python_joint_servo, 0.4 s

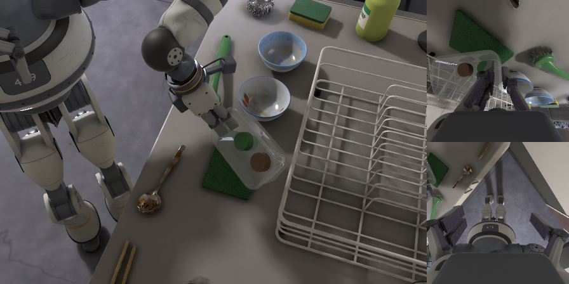R joints 170 11 59 85 -22 -94 55, 276 -41 355, 0 0 -100, 0 -100 0, 120. L joints 147 55 40 137 -95 -85 -24, 306 318 85, 17 40 -90, -98 13 -13, 14. Torso joints 438. Camera 739 75 805, -47 24 -85, 45 89 0
right.servo_j([2.963, 0.192, 1.022, 1.480, -0.384, -1.641, 0.956])
right.gripper.move(0.120)
left.servo_j([2.561, 0.953, 0.700, 2.385, -1.661, -1.489, -0.412])
left.gripper.move(0.014)
torso.move(0.438)

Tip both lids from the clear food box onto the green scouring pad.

right.servo_j([2.960, 0.193, 1.021, 1.481, -0.384, -1.639, 0.955])
left.servo_j([2.550, 0.925, 0.675, 2.410, -1.705, -1.517, -0.395])
left.gripper.move(0.000)
